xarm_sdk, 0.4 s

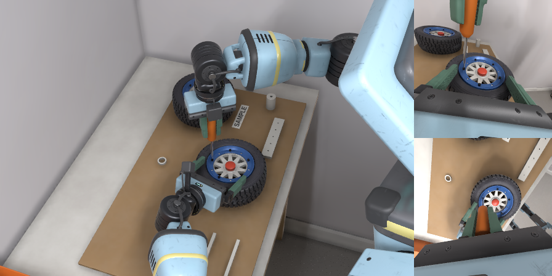R 587 -12 190, 0 1 -100, -59 -81 -1, 22. L 537 15 98, 10 -96 -27, -99 -10 0, 110. Base. Camera 43 627 1078, 45 -51 -74, -78 -63 -4
right.set_servo_cartesian([586.7, -12.1, 189.6, -179.6, 0.3, -36.1])
right.set_gripper_position(170)
left.set_servo_cartesian([537.1, 15.2, 97.6, 180.0, -74.4, -84.0])
left.set_gripper_position(847)
base.move(0.0, 0.0, 0.0)

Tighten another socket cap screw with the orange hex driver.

right.set_servo_cartesian([587.0, -12.0, 188.2, -179.8, -0.2, 16.4])
right.set_gripper_position(98)
left.set_servo_cartesian([536.5, 15.3, 92.6, 178.6, -73.7, -82.7])
base.move(-0.1, -0.1, 0.0)
